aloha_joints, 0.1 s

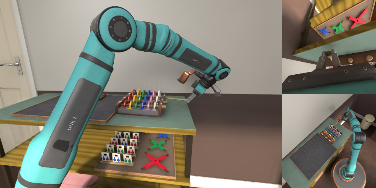R joints 69 25 86 34 87 -133, 454 -672 39, 42 45 -79, -81 57 -11, 17. Camera -340 -292 314, 95 -13 -27, -14 -99 -3
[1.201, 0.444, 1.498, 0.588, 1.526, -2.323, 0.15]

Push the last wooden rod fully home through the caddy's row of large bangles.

[1.193, 0.434, 1.516, 0.599, 1.513, -2.312, 0.00]
